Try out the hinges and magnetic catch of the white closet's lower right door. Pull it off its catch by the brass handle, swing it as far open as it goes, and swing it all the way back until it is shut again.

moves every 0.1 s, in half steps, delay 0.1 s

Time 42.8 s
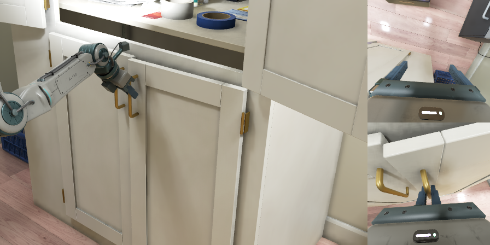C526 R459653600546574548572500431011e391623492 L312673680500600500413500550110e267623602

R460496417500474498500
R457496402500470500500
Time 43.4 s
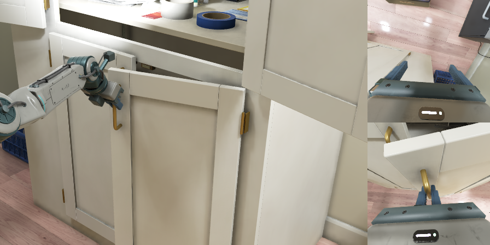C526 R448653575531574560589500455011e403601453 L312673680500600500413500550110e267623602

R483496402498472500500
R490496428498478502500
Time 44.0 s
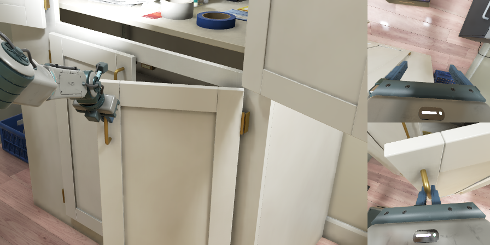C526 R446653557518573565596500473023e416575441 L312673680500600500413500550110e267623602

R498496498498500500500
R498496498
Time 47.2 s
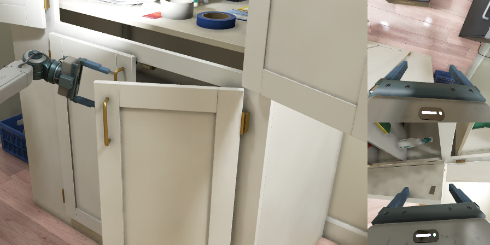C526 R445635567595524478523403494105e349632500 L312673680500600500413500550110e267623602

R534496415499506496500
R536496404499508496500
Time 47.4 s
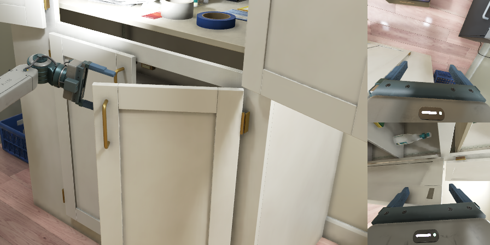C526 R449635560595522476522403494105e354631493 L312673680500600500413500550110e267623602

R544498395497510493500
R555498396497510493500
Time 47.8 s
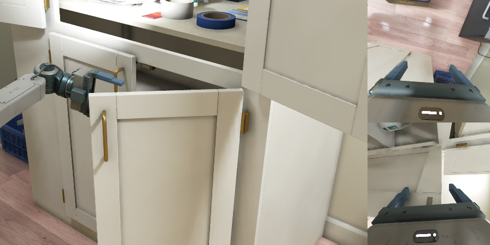C526 R460635540594518469517402494105e368626476 L312673680500600500413500550110e267623602

R574498418497512493500
R578496430497512493500
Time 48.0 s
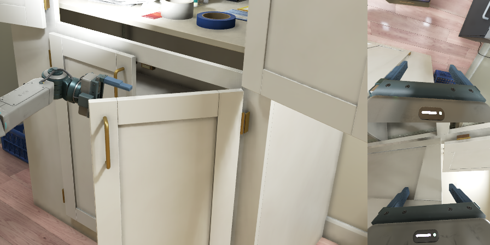C526 R465635534593516467515401495105e376622470 L312673680500600500413500550110e267623602

R582496437497512493500
R586496446497512493500
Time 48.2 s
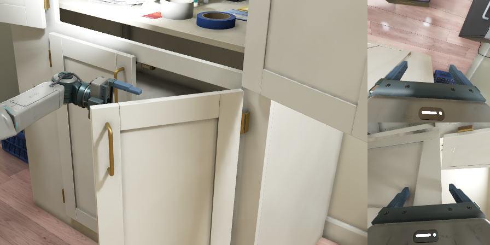C526 R473635529592514463513401495105e384619467 L312673680500600500413500550110e267623602

R589498453497512493500
R589496463497512493500
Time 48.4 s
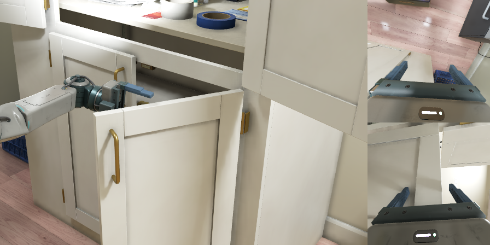C526 R481635524591512460511401495105e390616466 L312673680500600500413500550110e267623602

R589496469495512493488
R587496477495510493500
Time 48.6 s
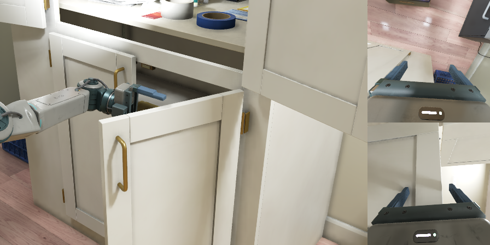C526 R491635521589508456508400496105e396614468 L312673680500600500413500550110e267623602

R586496485495510493500
R584496492497508493500
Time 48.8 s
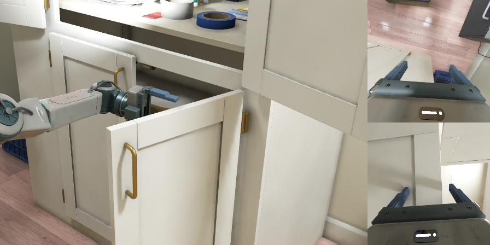C526 R497635520588507453506400497093e400613471 L312673680500600500413500550110e267623602

R582496498497508493500
R577496503497506493500
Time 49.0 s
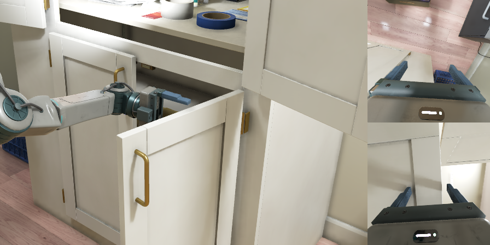C526 R505635520587504451504400498093e403612476 L312673680500600500413500550110e267623602

R572496506497504493500
R568496509497502495500
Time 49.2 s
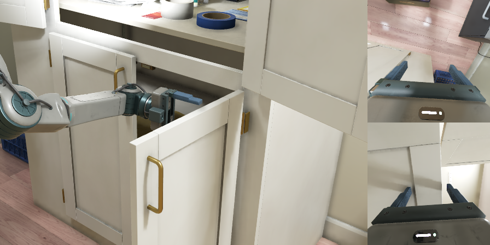C526 R512635520586502449502400499093e406612481 L312673680500600500413500550110e267623602

R563496512
R556496515498500498500
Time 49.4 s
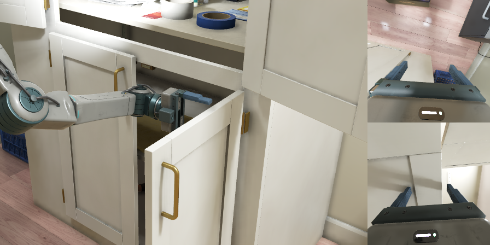C526 R518635521586500449500400500093e409612486 L312673680500600500413500550110e267623602

R550496515500498498500
R546496515500494500500
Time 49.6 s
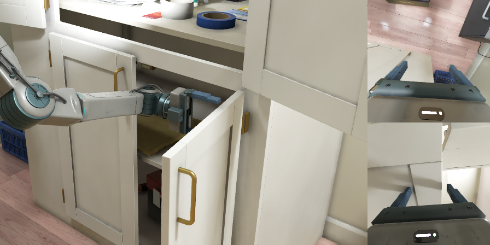C526 R523635523586500449500400500093e411611491 L312673680500600500413500550110e267623602

R542496512500490500500
R539496507500488500500
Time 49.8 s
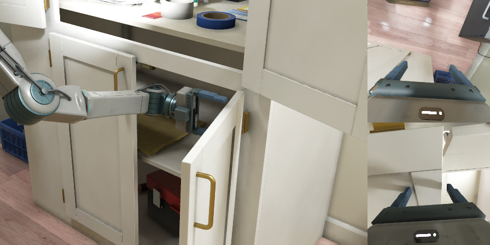C526 R528635524588500452500400500093e413610493 L312673680500600500413500550110e267623602

R536496502500484500460
R535496498500480500460
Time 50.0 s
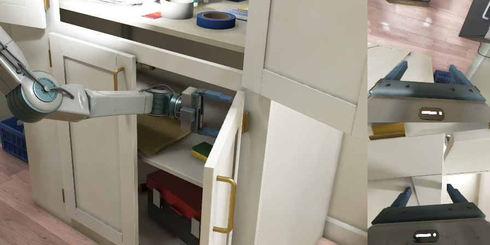C526 R530635525589500455500400500093e414609494 L312673680500600500413500550110e267623602

R535496492500476500460
R535496492500472500500
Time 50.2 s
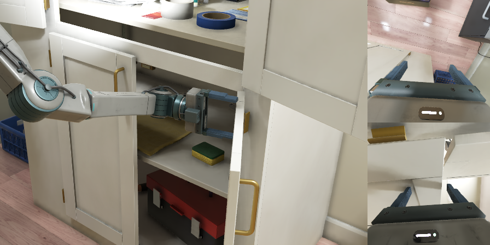C526 R535636524593500463500400500072e415608491 L312673680500600500413500550110e267623602

R536496494500466500460
R538494496500462500490
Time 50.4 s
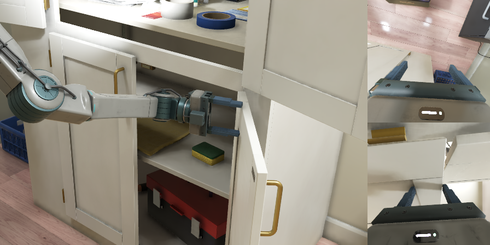C526 R537636524596500471500400500072e416606487 L312673680500600500413500550110e267623602

R539494499500460500490
R540494503500460500490
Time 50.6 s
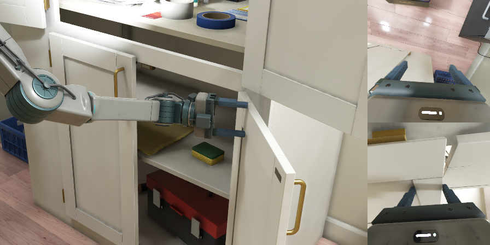C526 R541636523599500484500400500072e417604483 L312673680500600500413500550110e267623602

R538494505500458500500
R535494508500460500500
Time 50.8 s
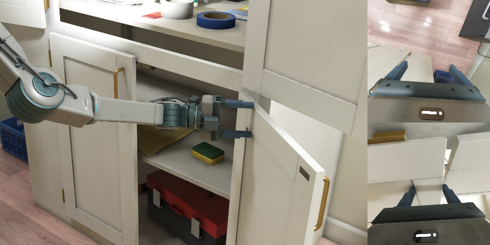C526 R546636524600499501499400499072e419602480 L312673680500600500413500550110e267623602

R530494511500462500500
R524494512498468502500
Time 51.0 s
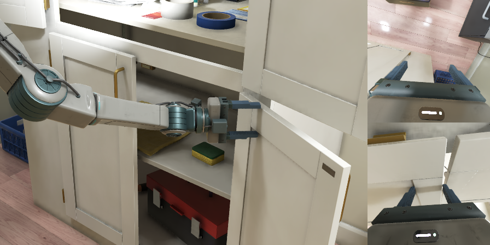C526 R549636524599499512499400499072e420600479 L312673680500600500413500550110e267623602

R518494510498472502500
R512494509498478502500
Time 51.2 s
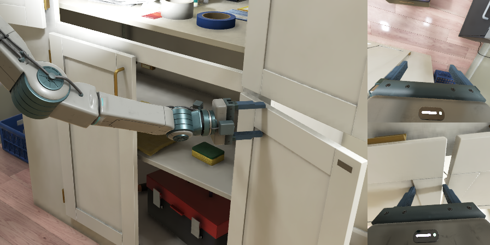C526 R551635525598499519499400499072e422598479 L312673680500600500413500550110e267623602

R508494508498484502500
hold
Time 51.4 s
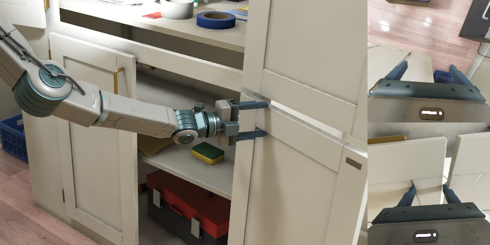C526 R552635526597499524499400499072e423598480 L312673680500600500413500550110e267623602

hold
hold
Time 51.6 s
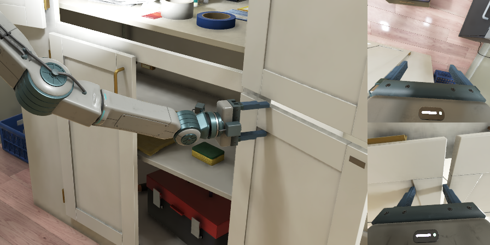C526 R553635526597499525499400499072e423597480 L312673680500600500413500550110e267623602

hold
R497494503498498502500
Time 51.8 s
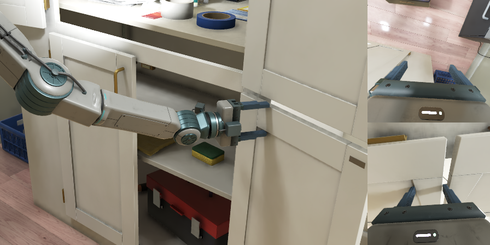C526 R553635526597499525499400499072e423597480 L312673680500600500413500550110e267623602

R501494506498494502500
R503494507498492502500
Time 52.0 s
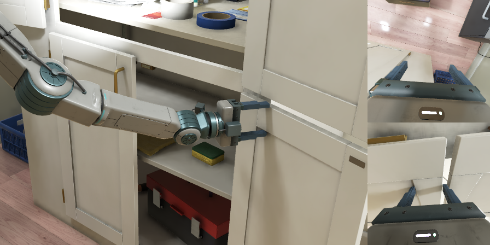C526 R553635526596499527499400499072e423597480 L312673680500600500413500550110e267623602

R503496507498492502500
R501496506498494502500
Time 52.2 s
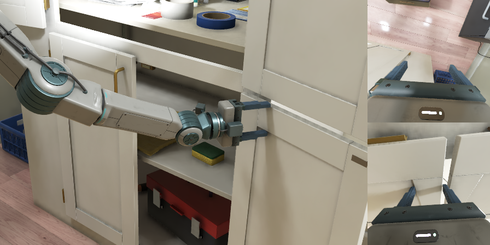C526 R554635526596499529499400499072e424597481 L312673680500600500413500550110e267623602

R501496506498494502500
R501496506498494502500
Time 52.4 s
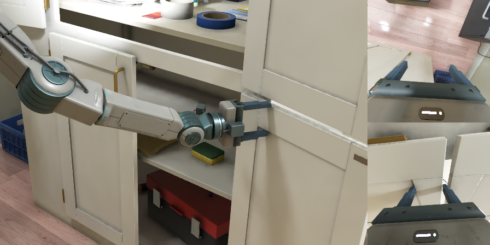C526 R554635526595499531499400499072e424597481 L312673680500600500413500550110e267623602

R503496507498494502500
R503496507498494502500
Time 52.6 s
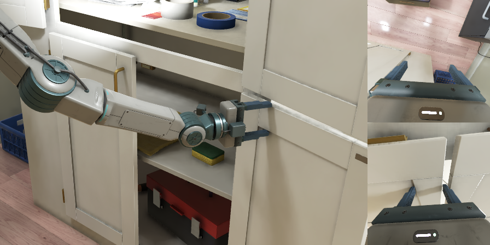C526 R554635527594499533499400499072e425596482 L312673680500600500413500550110e267623602

R503496507498494502500
R503496507498494502500
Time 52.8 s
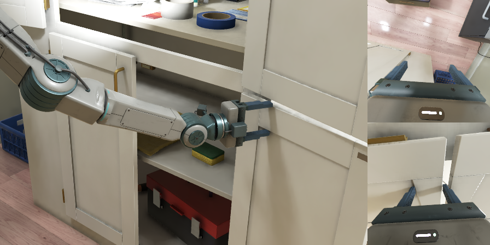C526 R555635527594499534499400499072e425596483 L312673680500600500413500550110e267623602

R502496509498494502500
R502496509498494502500
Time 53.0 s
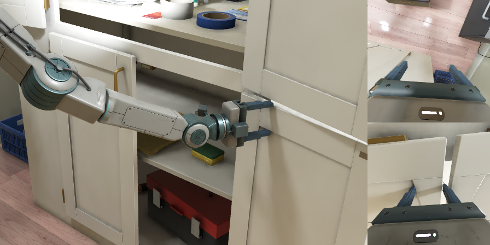C526 R555635527593499536499400499072e426596483 L312673680500600500413500550110e267623602

R502496509498494502500
R504494509498492502500
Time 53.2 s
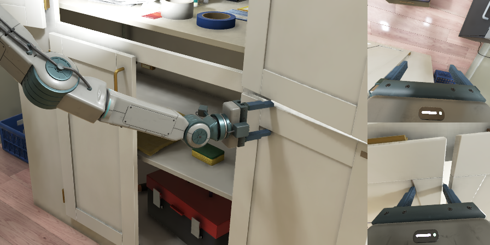C526 R555635527593499538499400499072e426595484 L312673680500600500413500550110e267623602

R498498502500500500500
R497496503500500500500
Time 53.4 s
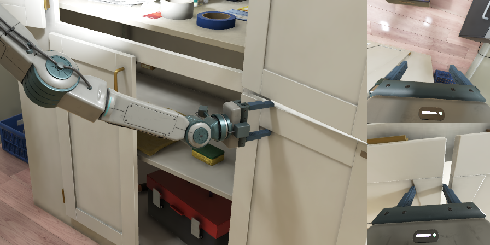C526 R555635527592500539500400500072e426595484 L312673680500600500413500550110e267623602

hold
hold
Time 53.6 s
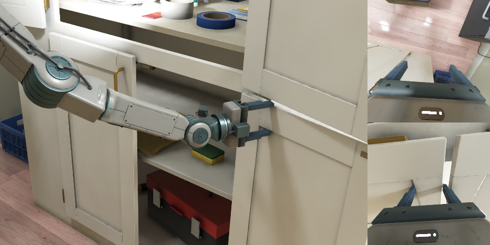C526 R555635527592500538500400500072e426595484 L312673680500600500413500549110e267623602

L498498500
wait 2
R495494505
R491494502500504500500
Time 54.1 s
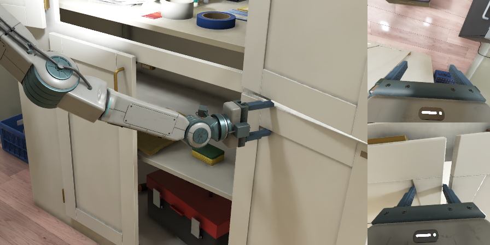C526 R555635527592500539500400500072e426595484 L312673680500600500413500550110e267623602

R485494501500512500500
R476494497500520500500
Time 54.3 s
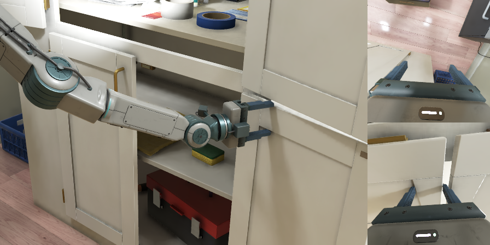C526 R555635527594500534500400499072e425596482 L312673680500600500413500550110e267623602

R469492493500528500500
R463492492500532498500
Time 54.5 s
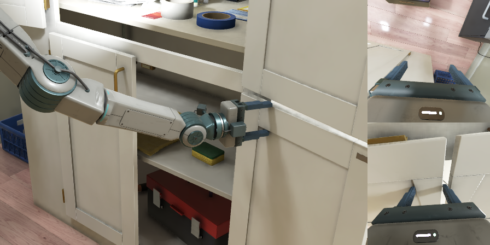C526 R553635526597500525500400500072e424597480 L312673680500600500413500550110e267623602

R457492492500536498500
R452492493500540498500
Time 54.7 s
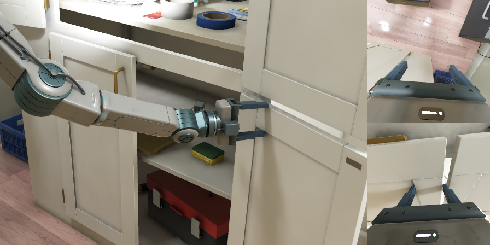C526 R549636524599501513501400500072e422598478 L312673680500600500413500550110e267623602

R450494495500544498500
R449494499500544498500
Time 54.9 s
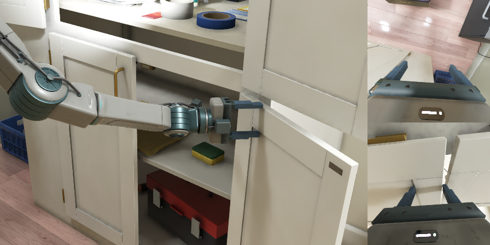C526 R546636524600501503501400500072e419600478 L312673680500600500413500550110e267623602

R451494501498546498500
R452494505498546498500
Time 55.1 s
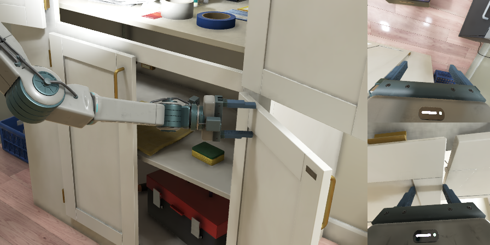C526 R542636523599501488501400500072e418603481 L312673680500600500413500550110e267623602

R453494508498546498500
R453494510498544498500
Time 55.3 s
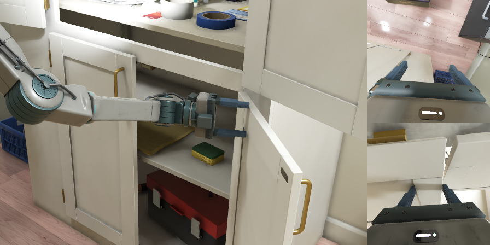C526 R537636524595501470501400500072e416606486 L312673680500600500413500550110e267623602

R454494512498544498500
R453494516498546498500
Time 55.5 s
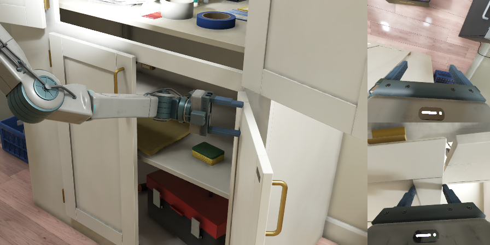C526 R534636524592501461501400500072e415608492 L312673680500600500413500550110e267623602

R457494517498544498500
R461494518498540498500
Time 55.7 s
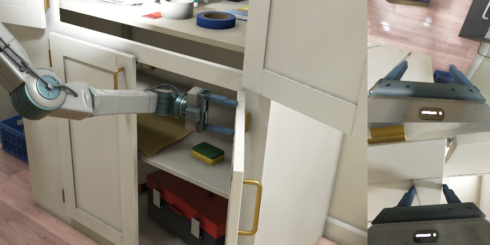C526 R529636526583501445501400499072e415609500 L312673680500600500413500549110e267623602

R469494518498532498500
R476494513498522498500
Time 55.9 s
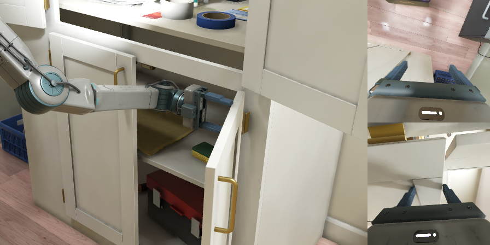C526 R527636527579501438501400499072e416609507 L312673680500600500413500550110e267623602

R483494511498514498512
hold
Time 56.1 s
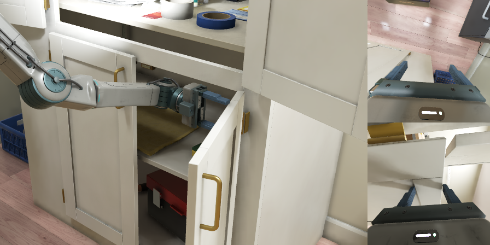C526 R526636528575501434501400499072e416609510 L312673680500600500413500550110e267623602

hold
hold
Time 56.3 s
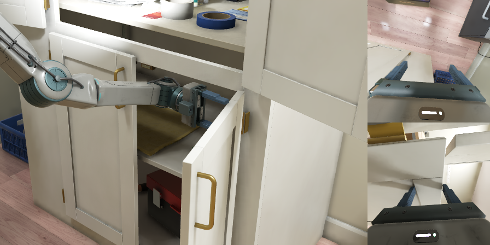C526 R526635528575501433501400499083e416608511 L312673680500600500413500550110e267623602

hold
hold
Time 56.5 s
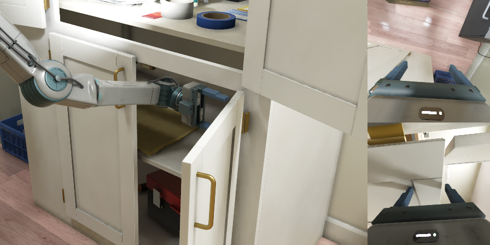C526 R526635528575500434500400500084e416609511 L312673680500600500413500549110e267623602

hold
hold
hold
